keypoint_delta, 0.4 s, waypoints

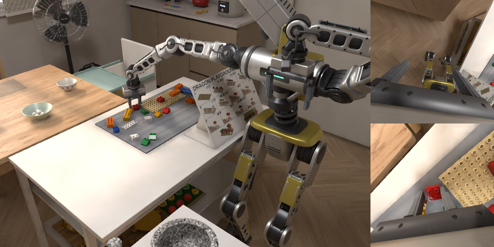R -279 895 1658, -4 99 13, 94 0 34, 39. L 291 478 920, 0 100 0, -75 0 66, 110. Base. Camera 924, -1 52 85, 100 1 0

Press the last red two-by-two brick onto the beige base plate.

R502494501537500512464500485 B500500500
